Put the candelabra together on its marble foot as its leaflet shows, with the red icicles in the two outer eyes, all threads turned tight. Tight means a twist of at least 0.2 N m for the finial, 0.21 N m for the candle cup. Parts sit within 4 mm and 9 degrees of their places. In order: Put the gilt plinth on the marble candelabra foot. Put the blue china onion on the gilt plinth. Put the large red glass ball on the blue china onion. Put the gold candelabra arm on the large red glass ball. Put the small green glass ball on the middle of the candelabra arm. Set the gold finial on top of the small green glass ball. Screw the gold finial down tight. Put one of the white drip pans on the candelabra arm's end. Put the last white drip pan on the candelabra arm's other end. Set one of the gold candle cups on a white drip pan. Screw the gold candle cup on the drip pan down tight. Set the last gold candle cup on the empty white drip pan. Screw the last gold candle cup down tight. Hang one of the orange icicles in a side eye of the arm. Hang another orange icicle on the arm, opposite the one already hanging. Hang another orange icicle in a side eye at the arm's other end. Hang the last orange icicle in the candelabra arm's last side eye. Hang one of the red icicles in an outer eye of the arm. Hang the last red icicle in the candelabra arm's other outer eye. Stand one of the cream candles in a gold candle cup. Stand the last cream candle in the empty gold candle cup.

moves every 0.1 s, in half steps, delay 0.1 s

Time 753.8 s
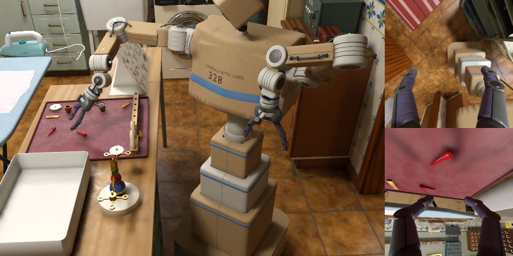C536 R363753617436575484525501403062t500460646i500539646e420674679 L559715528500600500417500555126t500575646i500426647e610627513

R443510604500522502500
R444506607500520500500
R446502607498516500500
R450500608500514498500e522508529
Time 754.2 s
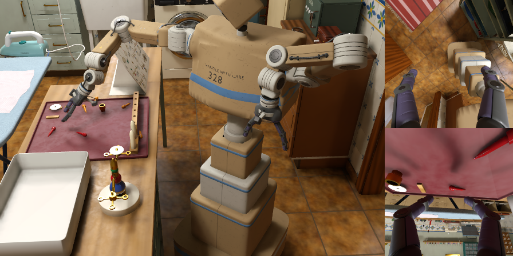C536 R350756639434575494510500400062t500460646i500539646e424675686 L559715528500600500417500555126t500575646i500426647e610627513

R451498612500514498500
R452500610500514498500
R455504603500514500500
R458506589500512500500
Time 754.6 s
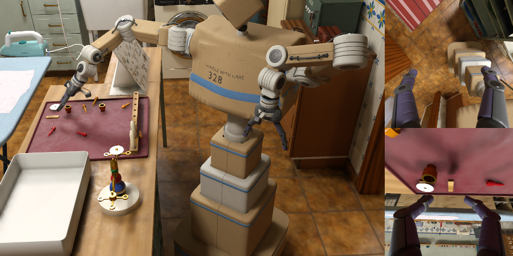C536 R339757662436576500500500400062t500460646i500539646e426676689 L559715528500600500417500555126t500575646i500426647e610627513

R467508567500508500500
R479508541500506500500
R490504518
hold
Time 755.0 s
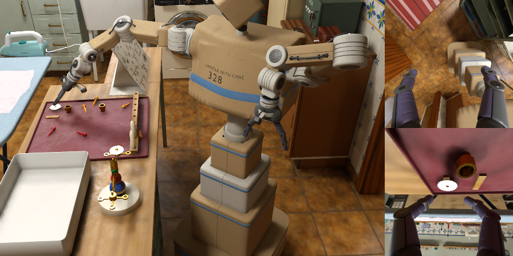C536 R333759674436577503495500400062t500460646i500539646e424676687 L559715528500600500417500555126t500575646i500426647e610627513

hold
hold
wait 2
R504496499
R506496499
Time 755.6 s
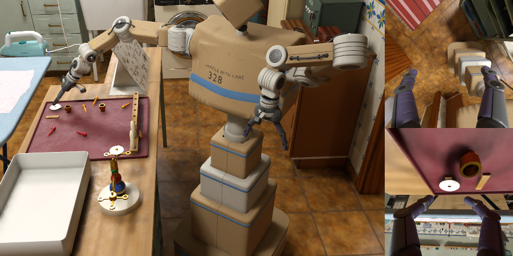C536 R333760675436577504494500400062t500460646i500539646e424676686 L559715528500600500417500555126t500575646i500426647e610627513

hold
hold
hold
R496512499
R490530500
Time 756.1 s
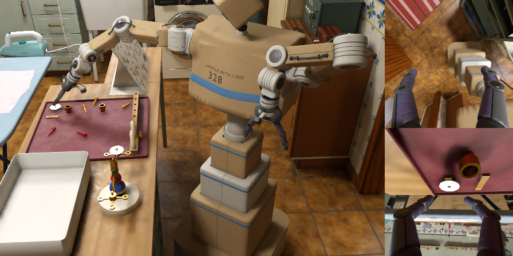C536 R333760675436577504494500400062t500460646i500539646e424676686 L559715528500600500417500555126t500575646i500426647e610627513

R485538501
R487536501e479526453
R493526503
R499518504
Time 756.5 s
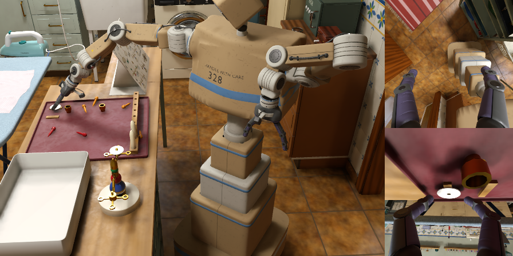C536 R329768675436577504494500400062t500460646i500539646e419680676 L559716528500600500417500555126t500575646i500426647e610627513

R500506500
hold
hold
Rt500505500i500495500
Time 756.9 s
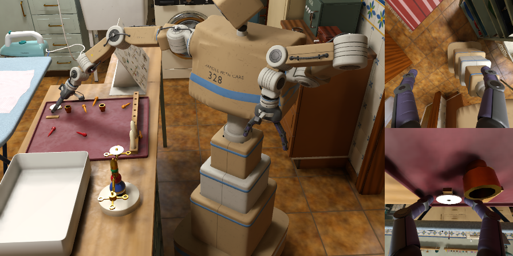C536 R329770675436577504494500400062t500460646i500539646e419681675 L559715528500600500417500555126t500575646i500426647e610627513

hold
Rt500505500
Rt500505500i500495500
Rt500505500i500495500
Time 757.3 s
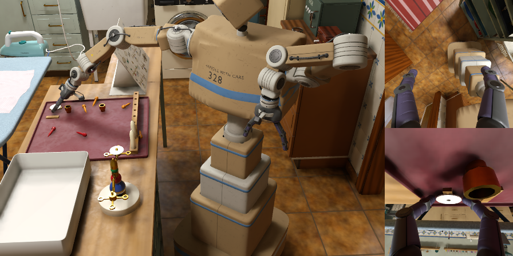C536 R329770675436577504494500400054t500465646i500535646e419681675 L559715528500600500417500555126t500575646i500426647e610627513

Rt500505500i500495500
Rt500505500i500495500
Rt500502500i500497500
Rt500506498i500491498
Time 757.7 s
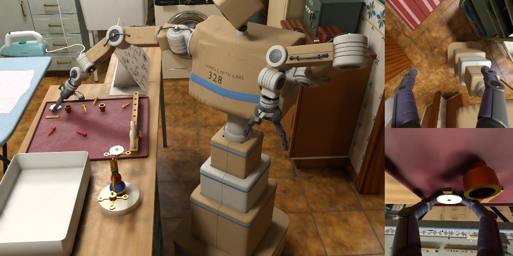C536 R329770675436577504494500400047t500469646i500532647e419681675 L559715528500600500417500555126t500575646i500426647e610627513

Rt500509497i500485496
Rt500510497i500485496
Rt500510498i500485497
hold
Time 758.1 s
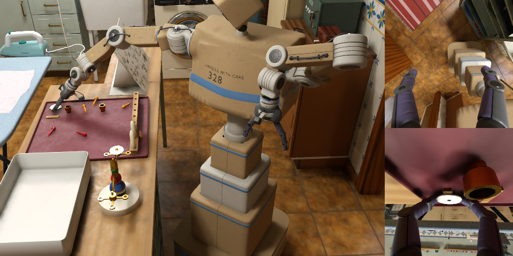C536 R329770675436577504494500400044t500470646i500531646e419681675 L559715528500600500417500555126t500575646i500426647e610627513

hold
R502472500
R503450497
R512436472500498500500
R521436441500494500500
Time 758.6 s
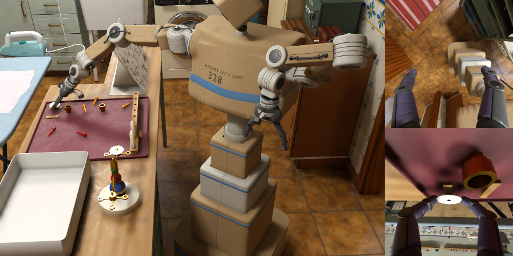C536 R329766675436577504494500400044t500470646i500531646e420679678 L559715528500600500417500555126t500575646i500426647e610627513

R528442410500492498500
R531454392500492498500
R534462380500490498500
R536464381500490498500
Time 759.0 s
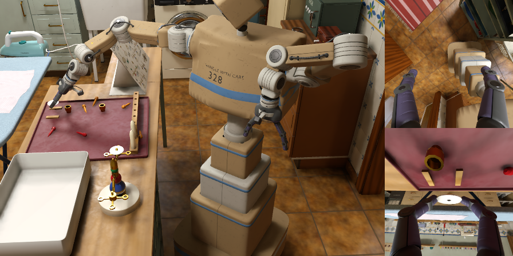C536 R334754655436577500500500400044t500470646i500531646e421675681 L559715528500600500417500555126t500575646i500426647e610627513

R536466381500490498500
R538466381500488500500
R539470384500488500500
R541472384498488498500
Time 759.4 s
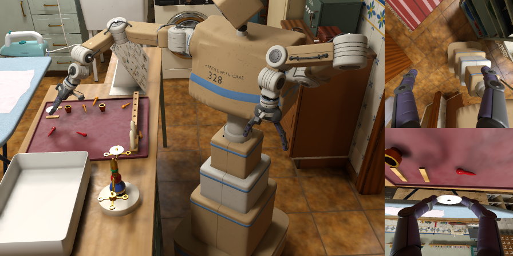C536 R341748633437577496506501400044t500470646i500531646e418674676 L559715528500600500417500555126t500575646i500426647e610627513

R544474381500486498500
R543474384500484500500
R547476385500484500500e483486427
R549478388500482498500
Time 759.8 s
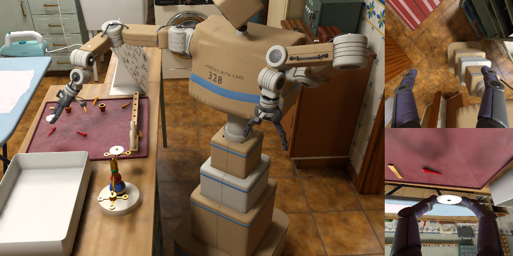C536 R350743606438578489518500402044t500470646i500531646e414672660 L559715528500600500417500555126t500575646i500426647e610627513

R549478384500482500500
R551480386500482500500
R553480385498480500500
R552482390500478500500
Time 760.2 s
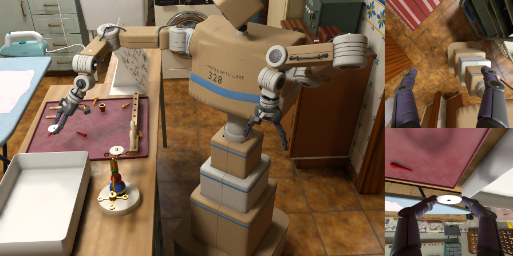C536 R360739581440578481531501405044t500470646i500531646e413670644 L559716528500600500417500555126t500575646i500426647e609627513

R555482387500478500500e508488414
R558482390500478500500
R560480390498476500500
R563482395498476500500
